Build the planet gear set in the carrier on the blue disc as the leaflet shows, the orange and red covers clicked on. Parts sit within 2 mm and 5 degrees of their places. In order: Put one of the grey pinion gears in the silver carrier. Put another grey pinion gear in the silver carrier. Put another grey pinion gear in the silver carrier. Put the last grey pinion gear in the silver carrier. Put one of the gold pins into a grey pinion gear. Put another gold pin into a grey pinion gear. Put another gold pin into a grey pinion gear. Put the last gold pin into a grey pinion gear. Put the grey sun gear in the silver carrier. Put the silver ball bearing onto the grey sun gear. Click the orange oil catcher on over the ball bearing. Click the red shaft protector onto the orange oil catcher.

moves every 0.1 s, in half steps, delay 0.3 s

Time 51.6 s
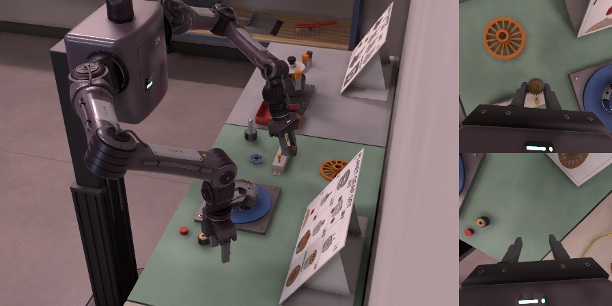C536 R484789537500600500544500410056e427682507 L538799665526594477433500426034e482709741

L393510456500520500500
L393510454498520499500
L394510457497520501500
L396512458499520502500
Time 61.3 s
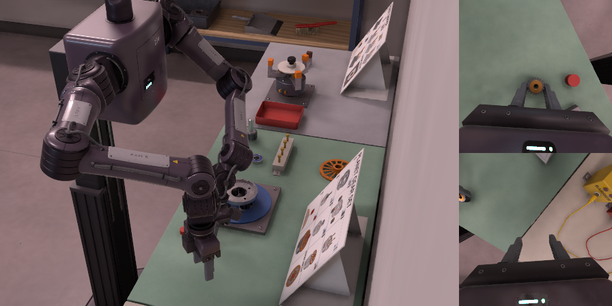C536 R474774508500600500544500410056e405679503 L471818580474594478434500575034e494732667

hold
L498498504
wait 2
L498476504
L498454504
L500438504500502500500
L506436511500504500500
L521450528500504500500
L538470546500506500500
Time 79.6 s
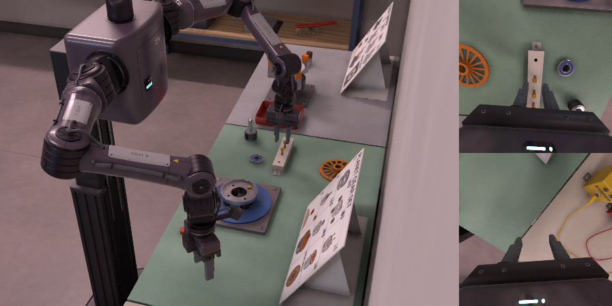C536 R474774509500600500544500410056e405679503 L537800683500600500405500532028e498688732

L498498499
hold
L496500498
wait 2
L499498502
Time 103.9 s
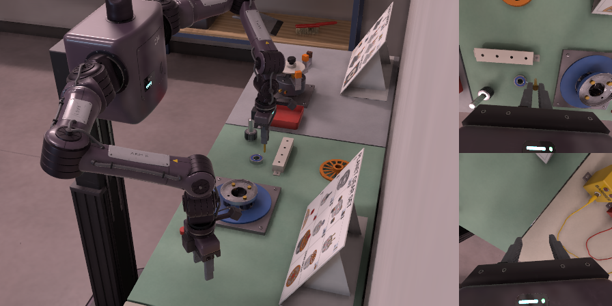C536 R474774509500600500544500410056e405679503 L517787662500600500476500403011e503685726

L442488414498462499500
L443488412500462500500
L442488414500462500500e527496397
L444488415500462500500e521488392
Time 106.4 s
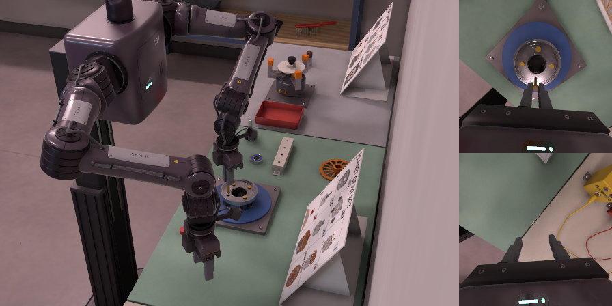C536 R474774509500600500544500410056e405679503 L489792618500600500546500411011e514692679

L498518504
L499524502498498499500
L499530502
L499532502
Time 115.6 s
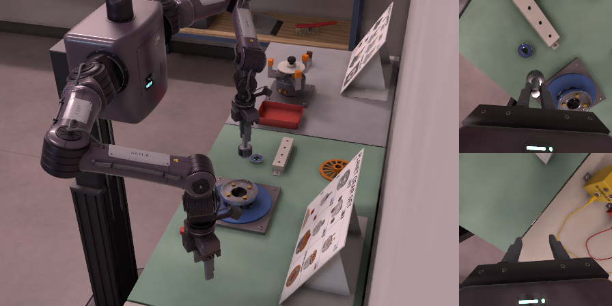C536 R474774509500600500544500410056e405679503 L503784661500600500544500410019e501686728

L484472392e541472378
L484474401e526464388
L485482416e514472402
L490502444e506498433
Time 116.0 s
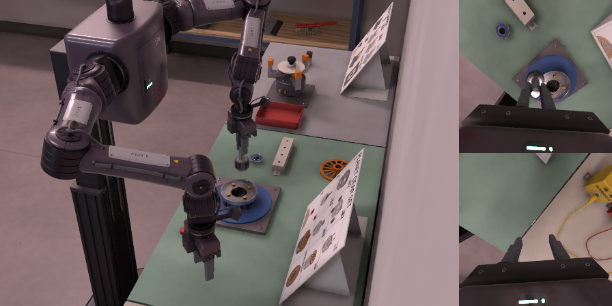C536 R474774509500600500544500410056e405679503 L500778636500600501544500410019e513683702

L494524472e503516462
L499540493e502526479
L501540503e500522489
L500524506
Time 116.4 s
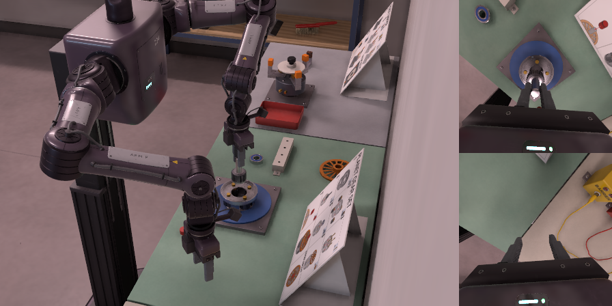C536 R474775508500600500544500410056e405679503 L498780622500600500544500410019e515681687

L497504501
L497496501
hold
hold
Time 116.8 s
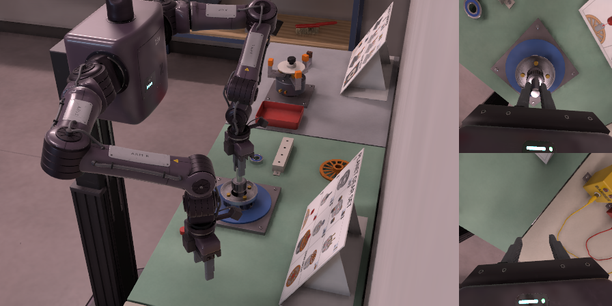C536 R474774509500600500544500410056e405679503 L498786622500600500544500410019e515684685

hold
L500496506
L500496506
hold
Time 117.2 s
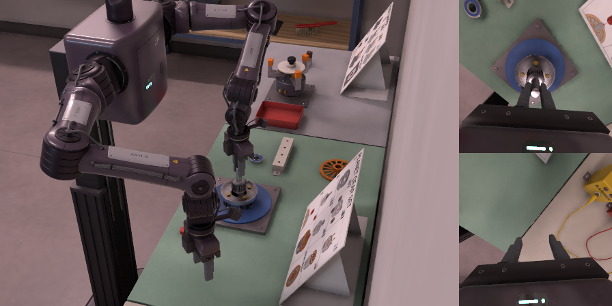C536 R474774508500600500544500410056e405679503 L498786622500600500544500410019e515684686

hold
L497508501
L497520503
L498522504
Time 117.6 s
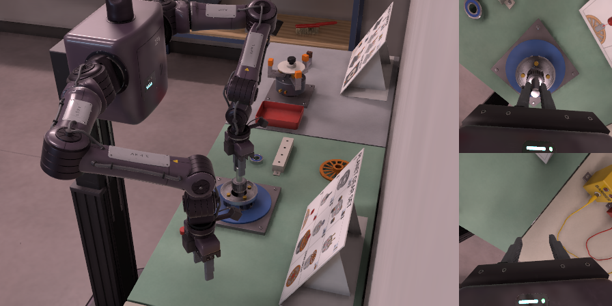C536 R474774509500600500544500410056e405679503 L498786622500600500544500410019e515684686

L499516502
L498508504
hold
hold
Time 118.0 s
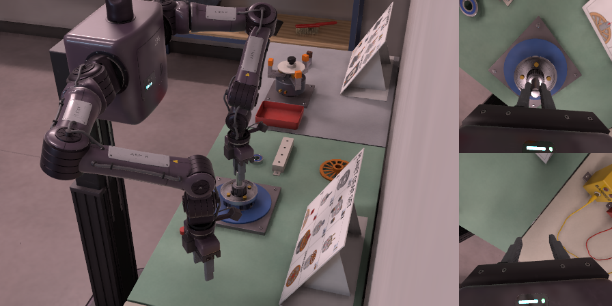C536 R474774509500600500544500410056e405679503 L498792622500600500544500410019e515687685

hold
hold
L497500501500504500500
L497502501500512500500
L497502503500518500500
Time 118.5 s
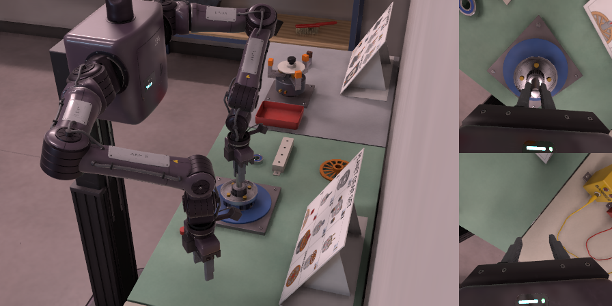C536 R474774509500600500544500410056e405679503 L498792622500600500544500410019e515688685

L498500504500520500500
L498500504500520500500
L498502504500520500500
L499502502499518502500
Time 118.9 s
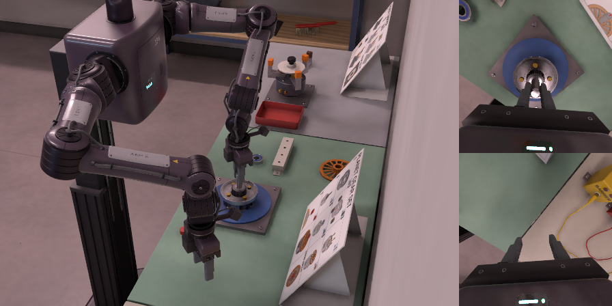C536 R474774508500600500544500410056e405679503 L498793622500600500533500406019e515688685

L499502502499516502500
L499500502500510500500
L498496504500504500500
hold
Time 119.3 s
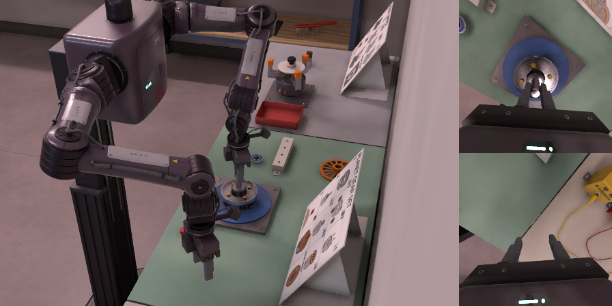C536 R474774509500600500544500410056e405679503 L498793622500600500520500402019e515687684

hold
hold
hold
L497496501
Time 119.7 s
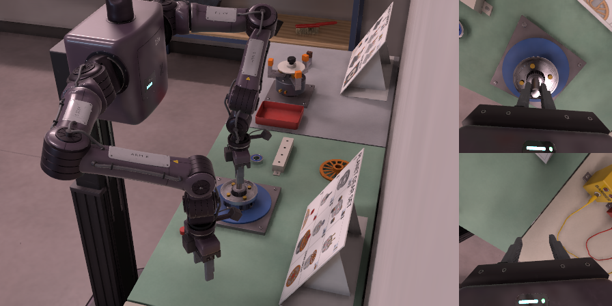C536 R474774509500600500544500410056e405679503 L498794622500600500518500402019e515687684

hold
hold
L497508503
L497522503
L497526501
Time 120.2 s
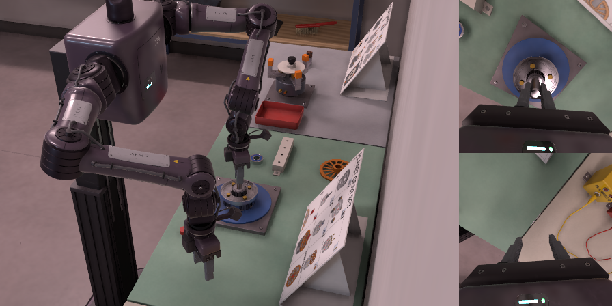C536 R474774509500600500544500410056e405679503 L498794622500600500518500402019e515687684

L497520501
L498508504
hold
hold
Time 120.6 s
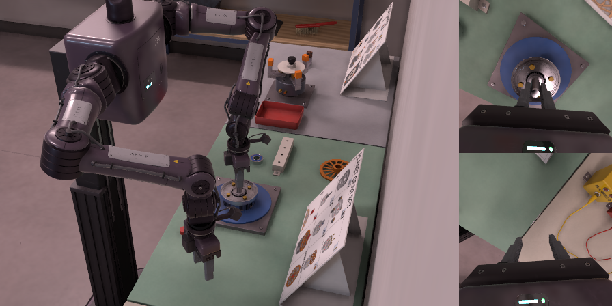C536 R474774509500600500544500410056e405679503 L498799622500600500518500402019e515691682

L498500504500500500513
hold
L498498504e500494494
hold
hold
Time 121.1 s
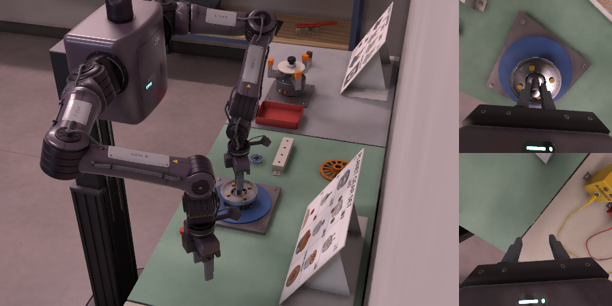C536 R474774509500600500544500410056e405679503 L498800622500600500518500402019e515691683

hold
hold
hold
L497476501
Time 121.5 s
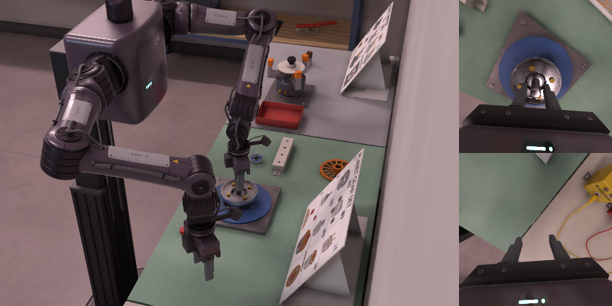C536 R474774509500600500544500410056e405679503 L498799622500600500518500402032e515690682

L497450501500500500538
L499432502500502500500
L500426506500506500500
L501446518500508500500
L506476533500510500500
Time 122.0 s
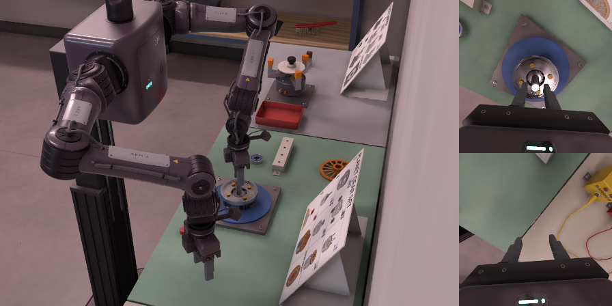C536 R474774509500600500544500410056e405679503 L498790622500600500517500402038e515685684

L514506560500516500500e496492548
L521526582500518500500e492494566
L523536596500520500500
L525540603500520500500
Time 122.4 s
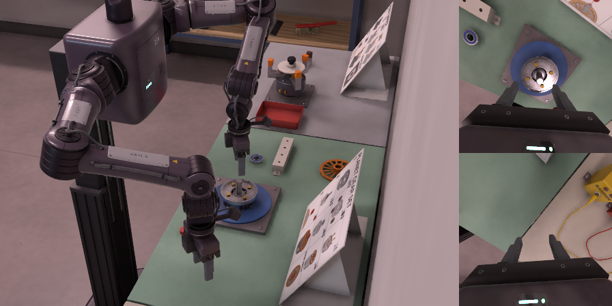C536 R474775508500600500544500410056e405679503 L500785631500600500507500400070e515680693

L524542605500520500500e472524594
L523540602500522500500e460536603
L523540602500522500500e452536597
L525540603500522500500e446532584
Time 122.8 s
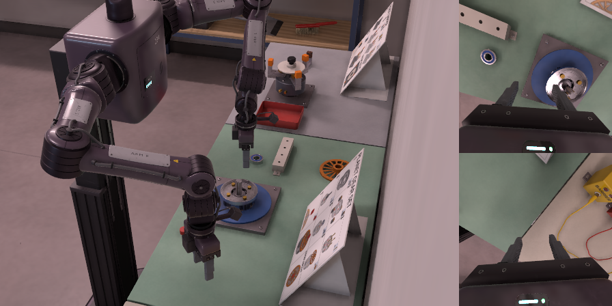C536 R474774509500600500544500410056e405679503 L505793651500600500493500400070e510682712

L525540603500522500500
L524536594499520497500
L517534570501514498500e466518536
L509532542e482520517
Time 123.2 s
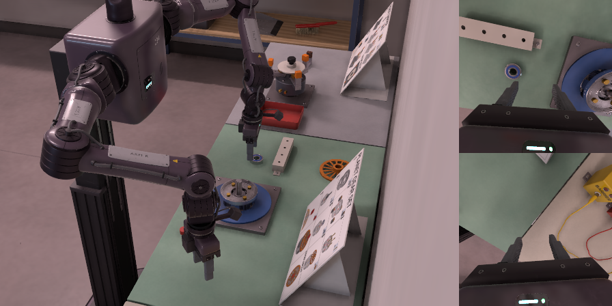C536 R474774509500600500544500410056e405679503 L511802673499600500477500403070e498689732

L502520520500502500500e497506503
Le500502500
hold
hold
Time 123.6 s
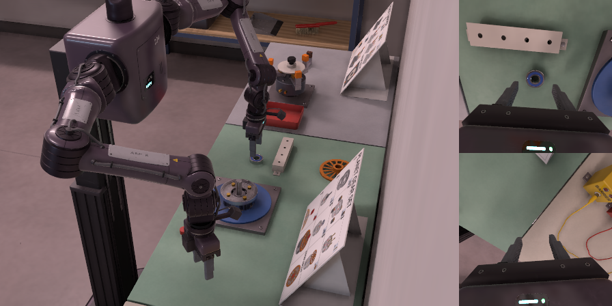C536 R474774509500600500544500410056e405679503 L514808684500600500471500404070e493691737

hold
hold
hold
L499500497
hold
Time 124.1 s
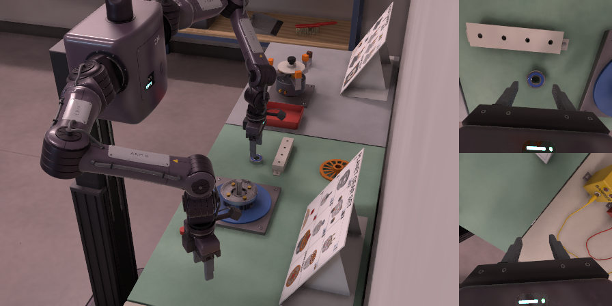C536 R474774509500600500544500410056e405679503 L514808684500600500471500404070e493691738

hold
L499498502
hold
L499510502
L499530502
L499542502
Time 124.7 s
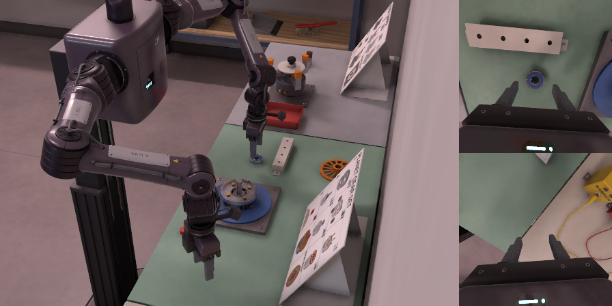C536 R474774509500600500544500410056e405679503 L514808683500600500471500404070e493691737

L500540500
L497528501
L497512503
hold
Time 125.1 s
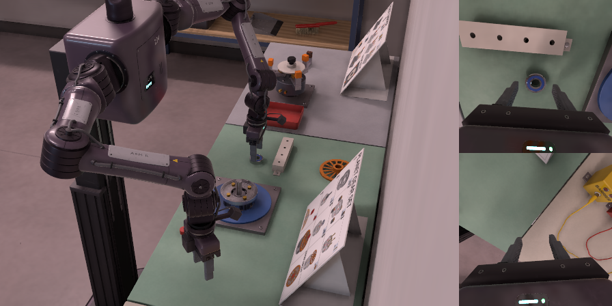C536 R474774509500600500544500410056e405679503 L514815683500600500471500404070e495695734

hold
L500498500500500500468
L500498500
hold
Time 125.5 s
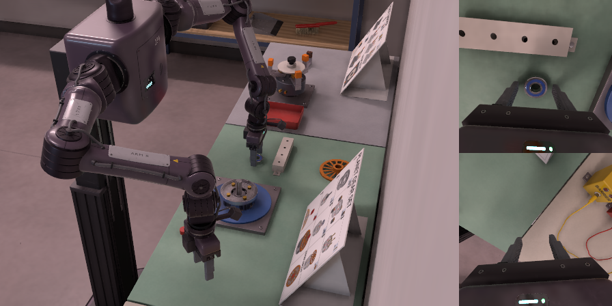C536 R474774509500600500544500410056e405679503 L514818683500600500471500404070e496696734

hold
hold
hold
hold
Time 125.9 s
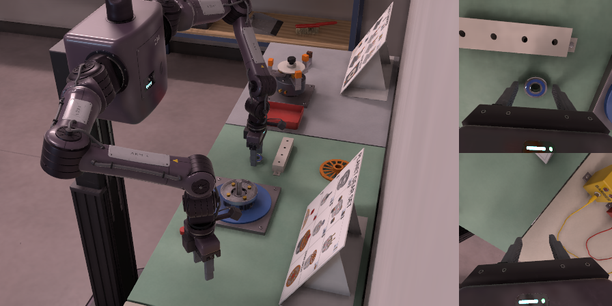C536 R474774509500600500544500410056e405679503 L514818683500600500471500404066e496696734

hold
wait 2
L496476498
L495454491
L488444465e509480493
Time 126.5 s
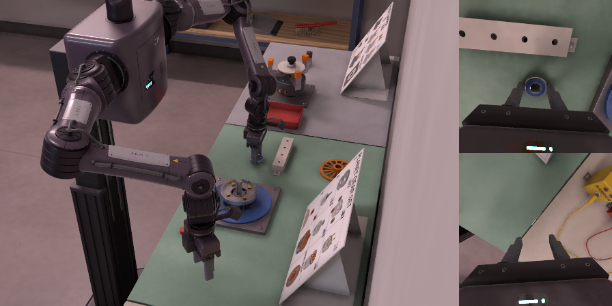C536 R474774509500600500544500410056e405679503 L514818683500600500471500404048e496696734

L481442436
L477444415
L474448405
L474450401
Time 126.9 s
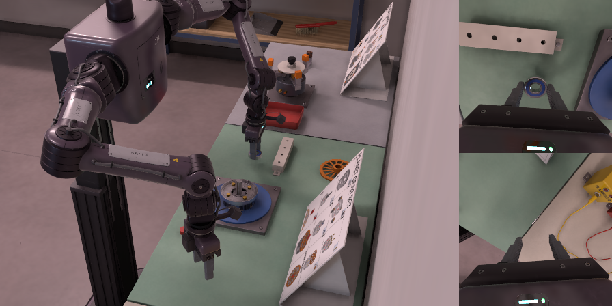C536 R474774509500600500544500410056e405679503 L511805673500600500471500404048e497692733

L473450402e548492420
L471450406
L471448406
L472448404
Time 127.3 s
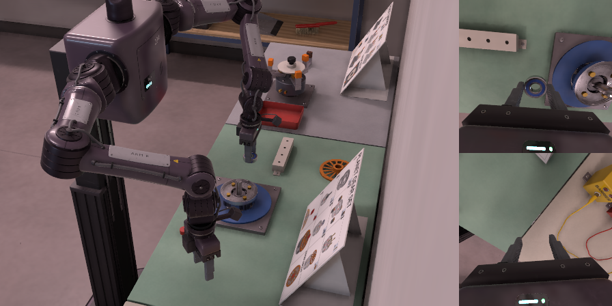C536 R474774509500600500544500410056e405679503 L507796654500600500471500404048e506691719

L474450405e527484403
L476458417e521468411
L480468433e512470427
L486496460e505490450
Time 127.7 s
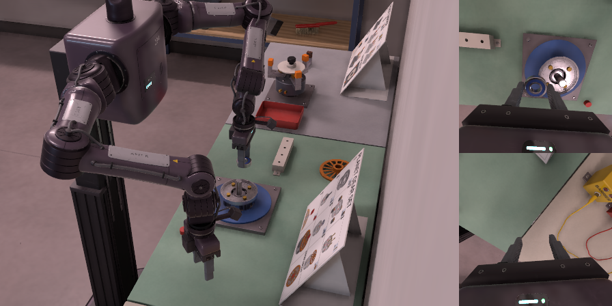C536 R474774509500600500544500410056e405679503 L501785633500600500471500404048e514689700

L493524480e501514470
L498540495e500526485
L499542502e499522491
L498526504
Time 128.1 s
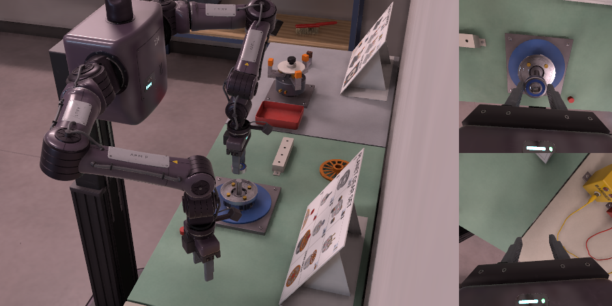C536 R474775508500600500544500410056e405679503 L498784622500600501471500404048e515686687

hold
hold
hold
hold
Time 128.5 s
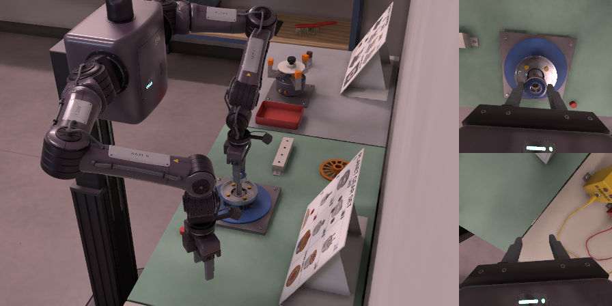C536 R474774509500600500544500410056e405679503 L498790622500600500471500404048e515689686

hold
hold
L500498504
hold
hold
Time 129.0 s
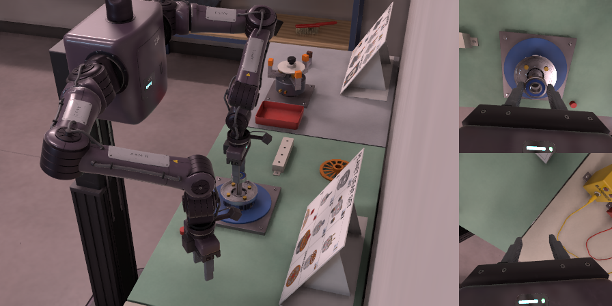C536 R474774509500600500544500410056e405679503 L498790622500600500471500404048e515689686

L497498503
hold
L498504504
L499510502
L497516501
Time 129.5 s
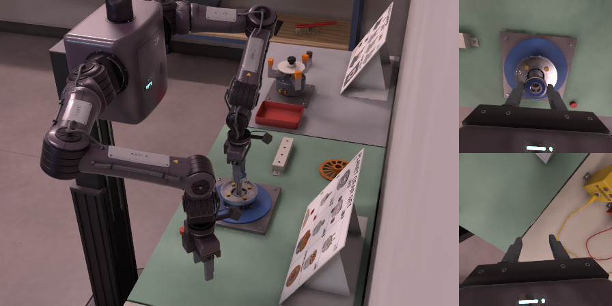C536 R474774509500600500544500410056e405679503 L498790622500600500471500404048e515689687

L497520501
L498526504
L498532504
L498534504
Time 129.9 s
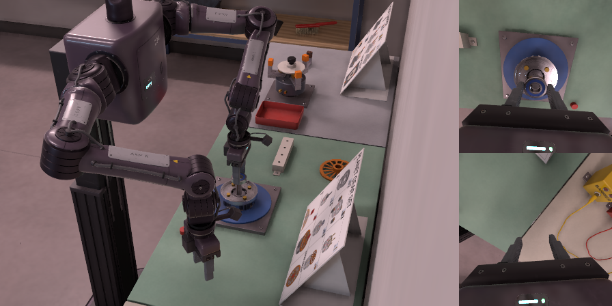C536 R474774509500600500544500410056e405679503 L498793622500600500471500404048e515691686

L499536502
L499532502
L498524504
L498514504
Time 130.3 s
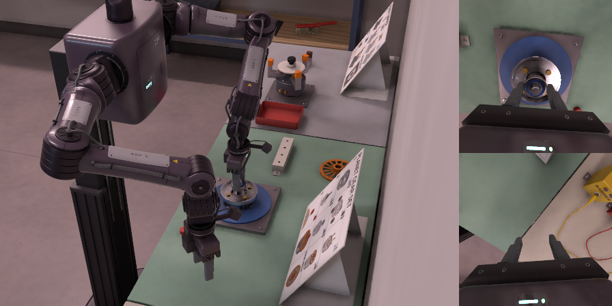C536 R474774509500600500544500410056e405679503 L498800622500600500471500404048e514696685

hold
hold
L498500504500500500510
L498498504500500500509
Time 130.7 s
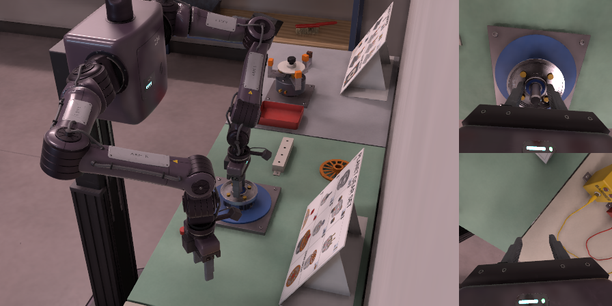C536 R474774509500600500544500410056e405679503 L498805622500600500471500404048e514698684

hold
hold
L499498502
hold
hold
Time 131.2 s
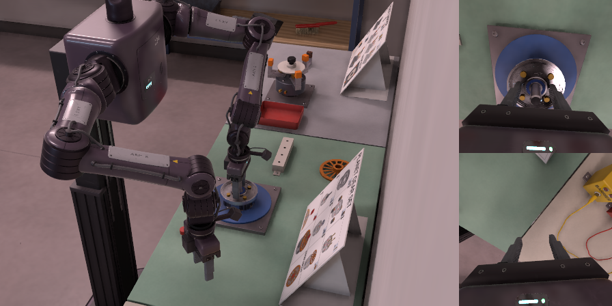C536 R474774509500600500544500410056e405679503 L498805622500600500471500404058e514698684

hold
L499476502
L498450504
L498426504
L498414504
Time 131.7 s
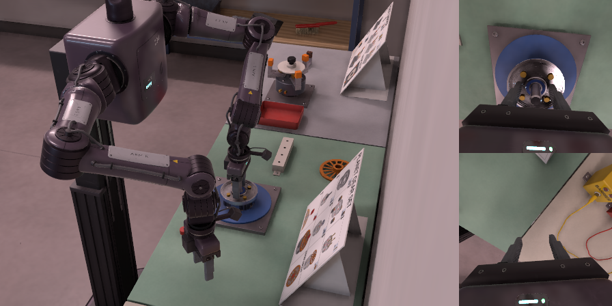C536 R474774508500600500544500410056e405679503 L498801622500600500471500404057e514697685

L503422503499500497500e504452510
L510440506500502496500
L531472519500502496500
L554502531500500496500
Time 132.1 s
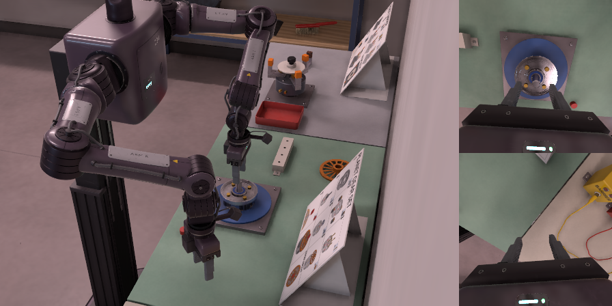C536 R474774509500600500544500410056e405679503 L498786622501600499471500404057e515688688

L575516544498500495500
L590522550497500492500
L595524554497500492500
L593524553497502492500
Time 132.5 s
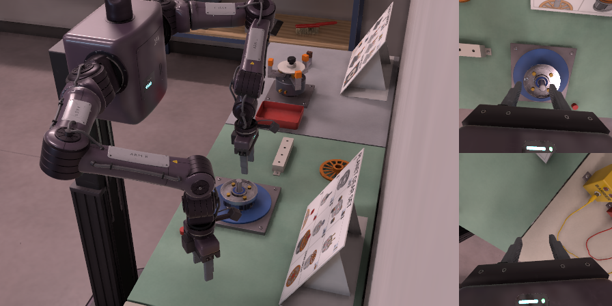C536 R474774508500600500544500410056e405679503 L509784628505600499470500405057e514685696

L594522551497502492500
L594522551497500490500
L594524551497500490500e494502519
L595524554497500492500e496504509
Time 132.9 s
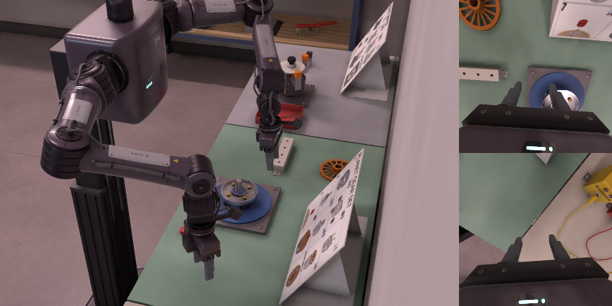C536 R474774509500600500544500410056e405679503 L531790639510599497469500405057e512686706

L597522553497500492500
L595522552497500490500
L593524553497502490500
L594522551497502490500
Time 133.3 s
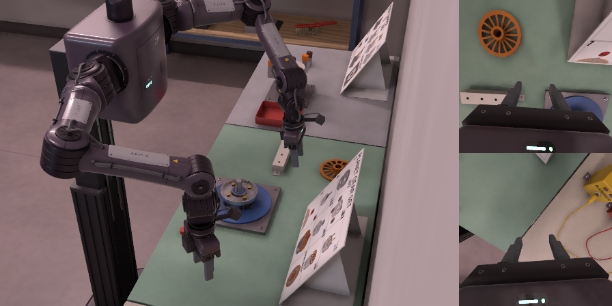C536 R474774509500600500544500410056e405678503 L555796651517598495469500405057e511686709

L590522550497500492500
L581520544497500492500
L560524533
L535526521500500496500
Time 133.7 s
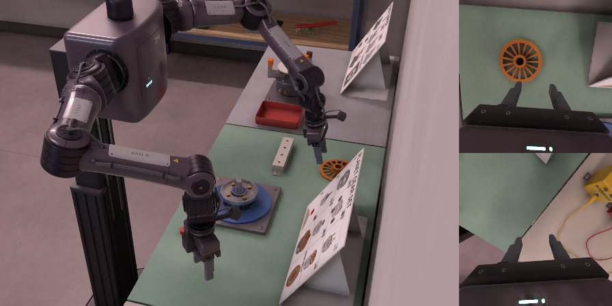C536 R474774509500600500544500410056e405678503 L576801662522597492468500405057e511691707

L514516508499500497500
L501502503
hold
hold
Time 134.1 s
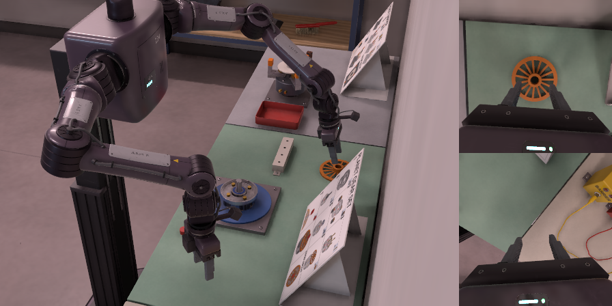C536 R474774509500600500544500410056e405678503 L583806666524597492468500405057e512695703

hold
hold
L497500501
hold
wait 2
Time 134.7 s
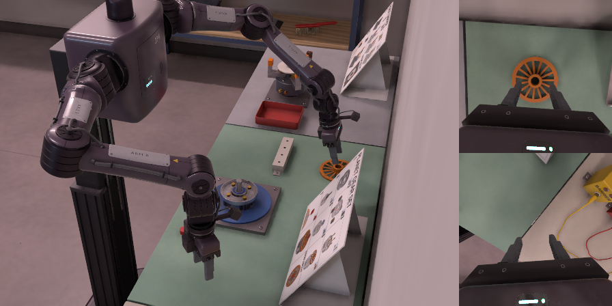C536 R474774509500600500544500410056e405678503 L583806666524597492468500405057e512695703

L502522501
L508546501
L504552500
L502542501
